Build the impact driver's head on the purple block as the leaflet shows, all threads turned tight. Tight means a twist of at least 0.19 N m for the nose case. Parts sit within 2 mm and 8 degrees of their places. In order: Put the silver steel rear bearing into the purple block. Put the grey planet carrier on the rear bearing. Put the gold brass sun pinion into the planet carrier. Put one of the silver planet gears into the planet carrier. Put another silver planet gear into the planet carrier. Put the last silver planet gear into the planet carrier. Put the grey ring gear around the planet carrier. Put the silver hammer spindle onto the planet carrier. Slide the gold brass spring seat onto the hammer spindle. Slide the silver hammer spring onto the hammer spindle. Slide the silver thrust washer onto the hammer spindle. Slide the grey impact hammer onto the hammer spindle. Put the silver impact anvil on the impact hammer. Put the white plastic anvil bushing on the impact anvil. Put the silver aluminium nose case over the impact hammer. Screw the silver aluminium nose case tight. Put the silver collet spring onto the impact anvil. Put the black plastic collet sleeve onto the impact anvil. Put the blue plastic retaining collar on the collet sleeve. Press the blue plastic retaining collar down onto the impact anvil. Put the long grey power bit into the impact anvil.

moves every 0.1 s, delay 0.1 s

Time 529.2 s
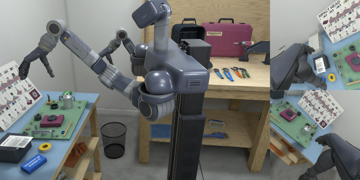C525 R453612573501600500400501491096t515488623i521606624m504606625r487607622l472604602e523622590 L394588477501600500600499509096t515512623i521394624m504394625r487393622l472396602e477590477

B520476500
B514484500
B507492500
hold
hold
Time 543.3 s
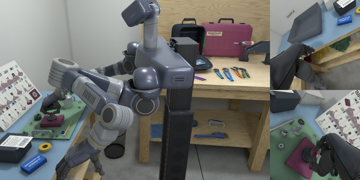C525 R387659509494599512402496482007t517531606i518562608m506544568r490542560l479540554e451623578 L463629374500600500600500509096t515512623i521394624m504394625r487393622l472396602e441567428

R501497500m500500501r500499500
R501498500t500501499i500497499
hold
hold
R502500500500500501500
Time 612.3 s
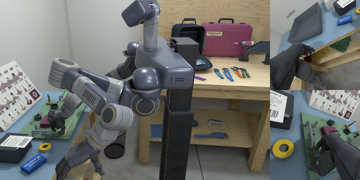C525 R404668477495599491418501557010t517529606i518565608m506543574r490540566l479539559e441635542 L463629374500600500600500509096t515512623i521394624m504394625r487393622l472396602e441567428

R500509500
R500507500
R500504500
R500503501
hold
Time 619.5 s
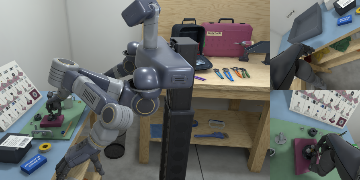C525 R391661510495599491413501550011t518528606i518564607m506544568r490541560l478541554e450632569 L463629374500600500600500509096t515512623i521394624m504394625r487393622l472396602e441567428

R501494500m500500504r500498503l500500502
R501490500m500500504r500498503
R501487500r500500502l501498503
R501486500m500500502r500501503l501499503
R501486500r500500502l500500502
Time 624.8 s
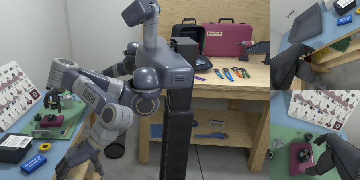C525 R390650513497600491412501547077t515502624i524593626m506596625r490540566l478539559e448627571 L463629374500600500600500509096t515512623i521394624m504394625r487393622l472396602e441567428

R490494532502490499500t500508500i500491500m500488500e514493522
R488496537503489499500i500496500m500495500e517493524
R487498539503488500500t500501500i500501500m501500500e520495523
R487500540503487500500t500506500i500498500m500499500r500500499
R487503540503487500500t500501500i500498500m500498500r501500500
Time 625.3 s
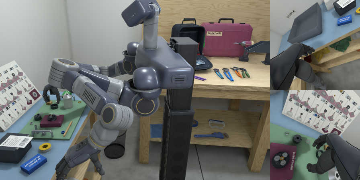C525 R383648531499600495404501529056t515512624i524583626m506583625r490540566l478539559e456624583 L463629374500600500600500509096t515512623i521394624m504394625r487393622l472396602e441567428

R488506537502489500500t500505500i500497500m500496500r500500499
R490510532502490500500t500498500i500499500m500499500r500501500
R494516521502493500500e511504505
R498521510501497501500e508507501
R500519503
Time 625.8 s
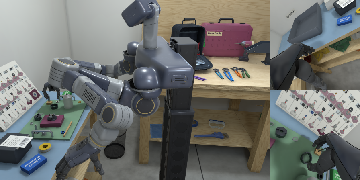C525 R376653550500600499400501509051t515514624i524580626m506581625r490540566l478539559e465625589 L463629375500600500600500509096t515512623i521394624m504394625r487393622l472396602e441567428

R501514500500500500500
R501507500
hold
hold
hold
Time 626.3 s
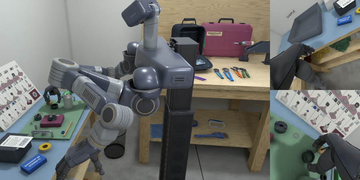C525 R376660551500600500400500509052t515513624i524580626m506581625r490541566l478539559e467628589 L463629375500600500600500509096t515512623i521394624m504394625r487393622l472396602e441567428

hold
R501504499
R501509500501499501500
R501511500
R501512500
R501511500
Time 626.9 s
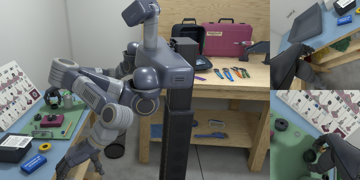C525 R376664551499600501400499508052t515513624i524580626m506581625r490541566l478539559e468630588 L463629375500600500600500509096t515512623i521394624m504394625r487393622l472396602e441567428

R501508500
R501506500
R501504500
hold
hold
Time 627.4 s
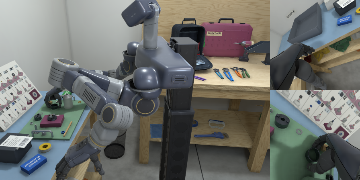C525 R376668551499600501400499508052t515513624i524580626m506581625r490541566l478539559e470632587 L463629374500600500600500509096t515512623i521394624m504394625r487393622l472396602e441567428

hold
hold
hold
R500498499
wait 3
Rt500505500i500495500m500495500
hold
Ri500495500m500495500
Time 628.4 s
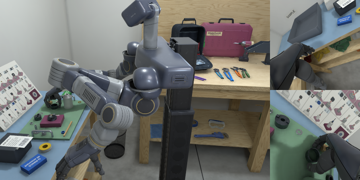C525 R375667551499600501400499508051t515514624i524580626m506580625r490541566l478539559e469632587 L463629374500600500600500509096t515512623i521394624m504394625r487393622l472396602e441567428

Rt500504500i500494500m500495500
Rt500504500i500494500m500495500
Rt500499500i500499500m500495500
Rt500503499i500498499m500499499
Rt501508499i499496499m500498499r500500499l501501499
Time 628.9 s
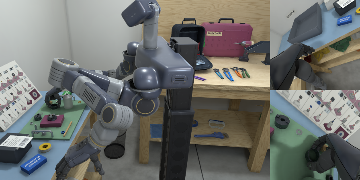C525 R375667551499600501400499508042t515516625i524574626m506573626r490541566l478539559e469632587 L463629374500600500600500509096t515512623i521394624m504394625r487393622l472396602e441567428

Rt501512498i499494499m500497499r500500497l501501497
Rt501512498i499494499m500496499
Rt501512498i499493499m500495499r500500497
Rr500500497l500500498
R501497500l500500498
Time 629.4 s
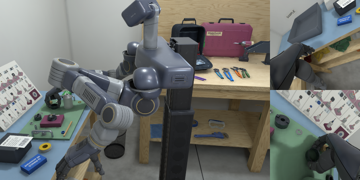C525 R375667551499600501400499508040t515519624i524573626m506573625r490541563l479540556e469632587 L463629374500600500600500509096t515512623i521394624m504394625r487393622l472396602e441567428

R501493500r500500497l500500498
R502487498r500500497l501501498e496492503
R503480495e493489503
R504476488500499500500r500501497l500501498e491489502
R506474478500497500500
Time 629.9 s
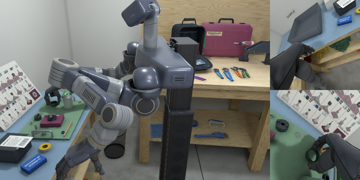C525 R376661549499600500400499508040t515519624i524573626m506573625r490541559l479541553e468630588 L463629375500600500600500509096t515512623i521394624m504394625r487393622l472396602e441567428

R509476469500496500500
R512479460500496500500r500501499l500501499
R513483455500495500500e480492490
R513488452500495500500e479492488
R513493454500495499500r499501499l500500499e479495485
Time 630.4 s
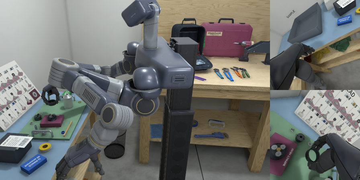C525 R382650529499600500400499500040t515519624i524573626m506573625r490542557l478542551e460625585 L463629374500600500600500509096t515512623i521394624m504394625r487393622l472396602e441567428

R513496457500495499500e481498484
R511499464500496500500e484499485
R509501471500496500500e488500487
R506504480e493502491
R503507490499499500500
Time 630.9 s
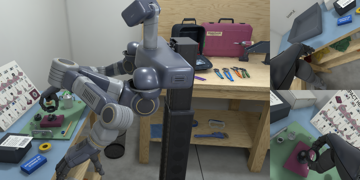C525 R388649509500600501400500491040t515519624i524573626m506573625r489543556l478542551e450624577 L463629374500600500600500509096t515512623i521394624m504394625r487393622l472396602e441567428

R502506498
hold
R501500500
hold
R501499500t500511499
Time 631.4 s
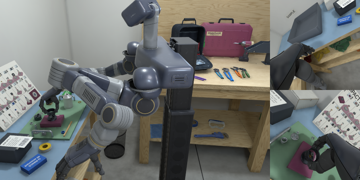C525 R388652507500600500400500491040t515519624i524573626m506573625r489543556l478542551e450625576 L463629374500600500600500509096t515512623i521394624m504394625r487393622l472396602e441567428

hold
R501499501
R501499502
hold
hold
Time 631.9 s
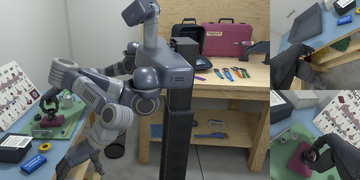C525 R388651508500600500400500491040t515518625i524573626m506573625r489543556l478542551e451625576 L463629374500600500600500509096t515512623i521394624m504394625r487393622l472396602e441567428

hold
R500501500501500500500
R500502500
R500502500
R500502500
R501503500
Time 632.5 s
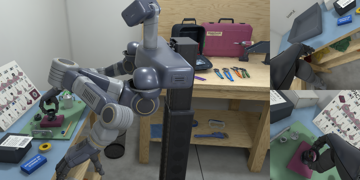C525 R387653508500600501400500491040t515518625i524573626m506573625r489543556l478542551e450625576 L463629374500600500600500509096t515512623i521394624m504394625r487393622l472396602e441567428

R501504499
R501504500
R501502500
R501501500
R501501500
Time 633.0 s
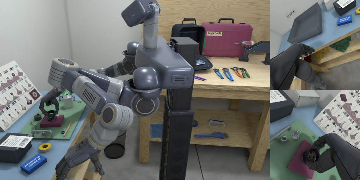C525 R387655508500600501400500491040t515518625i524573626m506573625r489543556l478542551e451626576 L463629374500600500600500509096t515512623i521394624m504394625r487393622l472396602e441567428

R501501500
R501501500
hold
hold
hold
R501501500
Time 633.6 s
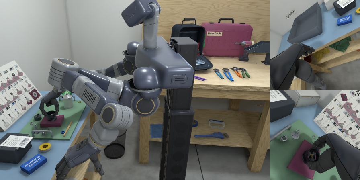C525 R387655508500600501400500491040t515518625i524573626m506573625r489543556l478542551e451627576 L463629374500600500600500509096t515512623i521394624m504394625r487393622l472396602e441567428

R501504500
R502505500
R502506501
R501505500
R501503500
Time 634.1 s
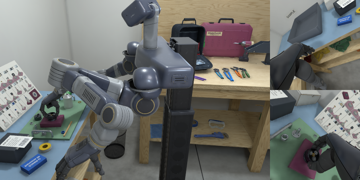C525 R388658508500600501400500491040t515518625i524573626m506573625r489543556l478542551e452628576 L463629374500600500600500509096t515512623i521394624m504394625r487393622l472396602e441567428

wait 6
R501500499
hold
hold
R501499500
Rt501506499i500497499m500498499
Rt501500500i500499500m500499500
Rt500498500i500502500m500502500
Rt500497500i500503500m500503500
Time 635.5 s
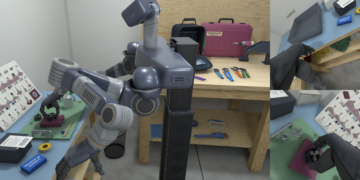C525 R388659508500600501400500491041t514517625i524574626m506574625r489543556l478542551e453629576 L463629374500600500600500509096t515512623i521394624m504394625r487393622l472396602e441567428

Rt500497500i500504500m500504500
Rt500496500i500506500m500505500r500499502l500499501
Rt500498500i500504500r501497503l501497503
Rr500498506l500499504
Rt501500500r500499504l501499503
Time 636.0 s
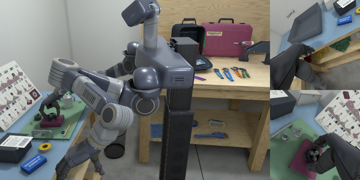C525 R388659508500600501400500491051t514513625i524580626m506580625r490541558l478540553e453629576 L463629374500600500600500509096t515512623i521394624m504394625r487393622l472396602e441567428

Rr500500503l501500506
R501497500r500500502
R501493500t500501500r500500502
R501488499r500500502
R499482497r500500502e490487499
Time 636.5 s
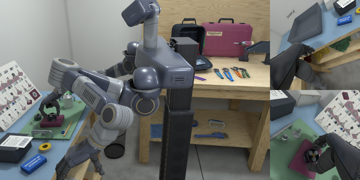C525 R388657507500600501400500491051t515513625i524580626m506580625r490540563l479539559e452628575 L463629374500600500600500509096t515512623i521394624m504394625r487393622l472396602e441567428

R495480491r500500502
R489482480r500500502
R484488471
R481495467
R482501468
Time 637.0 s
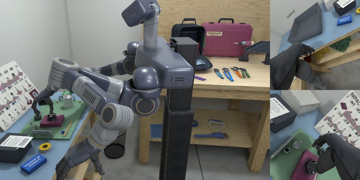C525 R382649497500600501400500491051t515514625i524580626m506580625r490540566l479540559e443621569 L463629374500600500600500509096t515512623i521394624m504394625r487393622l472396602e441567428

R485505473499500500500
R489509481e492498484
R494511489
R498509495
hold
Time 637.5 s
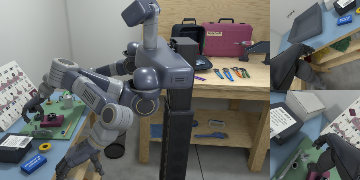C525 R375653486501600500400501491051t515514625i524580626m506580625r490540566l479540559e437620557 L463629374500600500600500509096t515512623i521394624m504394625r487393622l472396602e441567428

R501501501
hold
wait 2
R501500501t500504500i500495500m500496500
R501502501500500501500t500512500i500488500m500488500
R501503501t500512500i500488500m500488500
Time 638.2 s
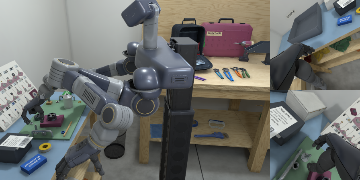C525 R375654486500600500400500491050t515514625i524579626m506579625r490540566l479540559e437620557 L463629374500600500600500509096t515512623i521394624m504394625r487393622l472396602e441567428

R501503501t500511500i500488500m500488500
R501503500t500504500i500494500m500494500
R501504501t500504500i500496500m500496500
R501507501t500503499i499497499m500498499
R501511501t501508498i499496499m500496499r500500498l500500499
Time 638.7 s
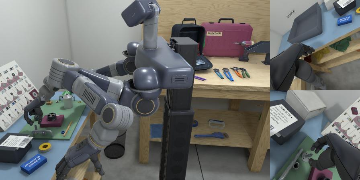C525 R375656486500600500400500491022t515527625i524564626m506564626r490540566l479540559e438622557 L463629374500600500600500509096t515512623i521394624m504394625r487393622l472396602e441567428

R501511501t500501500i500501500m500499500r500500501l500499500
R501509500i500502500m500501500r500500501
R501506500r500500501
R501503500m500501500
R501501501
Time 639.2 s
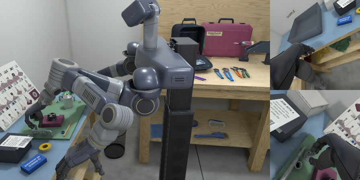C525 R375662486500600500400500491018t515530624i523564625m506563625r490540566l479539559e439625557 L463629374500600500600500509096t515512623i521394624m504394625r487393622l472396602e441567428

hold
hold
hold
Rt500506500i500496500m500496500
hold
Rt500506500i500496500m500495500
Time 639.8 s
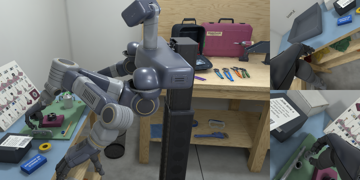C525 R375662486500600500400500491015t515532625i523562625m506562625r490540566l479539559e439625557 L463629374500600500600500509096t515512623i521394624m504394625r487393622l472396602e441567428

Rt500505500i500496500m500495500
Rt500505500i500496500m500495500
Rt500505500i500496500m500495500
Rt500501500i500501500m500495500
Rt500500499i500501500m500495500
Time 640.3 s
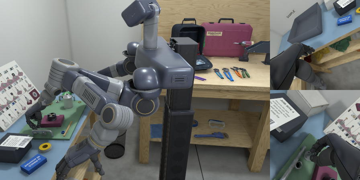C525 R375662486500600500400500491004t515538625i524558626m506555626r490540566l479539559e439625557 L463629374500600500600500509096t515512623i521394624m504394625r487393622l472396602e441567428

Rt500507498i499497499m500499499
Rt501512496i499494498m500498497r500500497l501501498
hold
Rt501509497m500497498r500500497l501500497
Rm500498500r500500497l500500498
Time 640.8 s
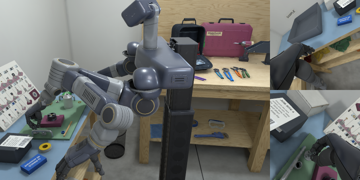C525 R375662486500600500400500491001t515540624i524559626m506553624r490540564l479539557e439625557 L463629374500600500600500509096t515512623i521394624m504394625r487393622l472396602e441567428

Ri499493498r500500497l500500498
Rm500499500r500500497l500500498
hold
R501499500r500501497l501501498
R501498500
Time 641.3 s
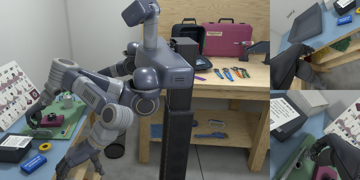C525 R375662486500600500400500491000t515540624i524559626m506552624r490540560l479539554e439625557 L463629374500600500600500509096t515512623i521394624m504394625r487393622l472396602e441567428

R501496500
R501493500t502508498r500501498l500501498
R501488501500499500500e497492502
R502482502500498500500e497490504
R504478505500493500500i498493498m499500500r499501499l499501499e500491509
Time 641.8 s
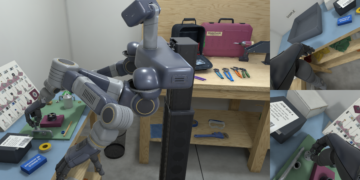C525 R375658486500600500400500490000t515540624i525559626m506552624r490541557l479541552e438623557 L463629374500600500600500509096t515512623i521394624m504394625r487393622l472396602e441567428

R506476509500486500500e504492517
R508477514500481500500e507492522
R511480516499477500500t503510497i498491497r500501500
R512485518499474500500t503511496m501499499
R512489518500473500500i498490496r500501499
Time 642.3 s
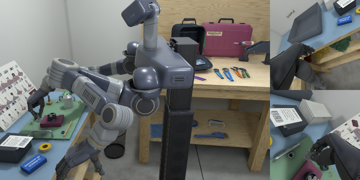C525 R379647493499600500409499458000t514541624i524559626m505552624r490542556l478542551e441619567 L463629374500600500600500509096t515512623i521394624m504394625r487393622l472396602e441567428

R511492518500473500500
R511494518500473500500m500499500
R512496518500473500500e509499512
R512498517500473500500
R511500516500475500500
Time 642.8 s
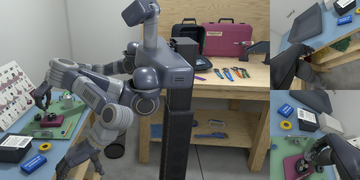C525 R385643503500600499442499419000t515541624i524559626m506552624r490543556l478542551e448620577 L463629374500600500600500509096t515512623i521394624m504394625r487393622l472396602e441567428

R510502514501477500500
R507505511501483500500
R504506505500492500500t504507498i498492498m500501501
R502505501
Ri498492497m500501500
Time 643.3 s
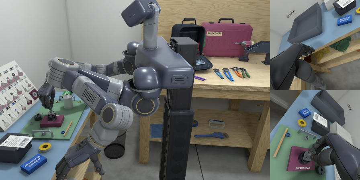C525 R388646508500600499469499405000t515541624i524559626m506553625r490543556l478542551e450621578 L463629374500600500600500509096t515512623i521394624m504394625r487393622l472396602e441567428

R501500500
R501500500
hold
hold
R500501501498501499500
R499502502497502499500
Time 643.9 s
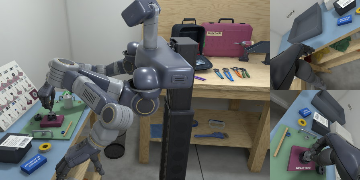C525 R388646508500600500469500405000t515541624i524559626m506553624r490543556l478542551e451622578 L463629374500600500600500509096t515512623i521394624m504394625r487393622l472396602e441567428

R499502502497502499500
R500501501
R501501501
R501502500
R501502500
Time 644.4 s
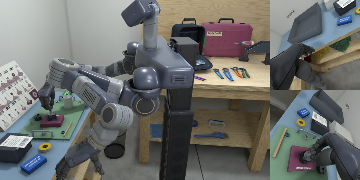C525 R387648509501600496466497406000t515541624i524559626m506553624r490543556l478542551e452624578 L463629374500600500600500509096t515512623i521394624m504394625r487393622l472396602e441567428

R501501500
R501502500
Rt503509497i498491497
R501503500t503510496
Rt503511496i498490497m500499500
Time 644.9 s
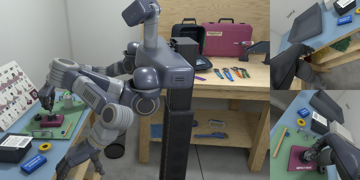C525 R387648509501600496467496406000t515541624i524559625m506553624r490543556l478542551e452624578 L463629374500600500600500509096t515512623i521394624m504394625r487393622l472396602e441567428

Rt503511496
Rt503508497i498492497m500500501
Rt503509497i498491497
Rt503508498i498492497
Rt501504499i499496499
Rt500501500i500500501
Rt500499500i500502500m500502500
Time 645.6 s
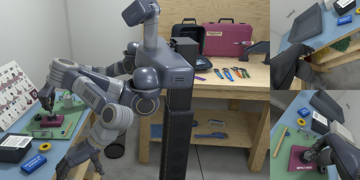C525 R387649509501600496467497406001t515540624i524560626m506553625r490543556l478542551e452624578 L463629374500600500600500509096t515512623i521394624m504394625r487393622l472396602e441567428

Rt500497500i500502500m500503500
Rt500496499i500503499m500505499
Rt500491500i500507500m500510500r500499502l500499501
Ri499505499m500508500r500497503l501498505
Ri499501500r500498506l501499504
Ri499497500r500499504l501498506
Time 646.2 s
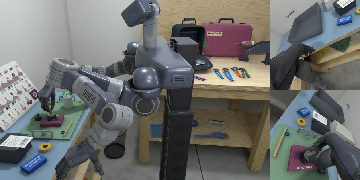C525 R387649509502600496466497406017t515532624i524566626m506562625r490542557l478541552e452624578 L463629374500600500600500509096t515512623i521394624m504394625r487393622l472396602e441567428

hold
R501497499r500500502
R502492499r500500502l500500502
R502487500r500500502e496491502
R501482500r500500502l501500501e495487503
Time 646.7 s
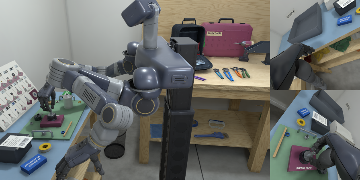C525 R387648509502600496466497406018t515530624i523563626m506563625r490540563l478539558e452624578 L463629374500600500600500509096t515512623i521394624m504394625r487393622l472396602e441567428

R501483500r500500502l501500501
Rr500500502
R501498500
hold
hold
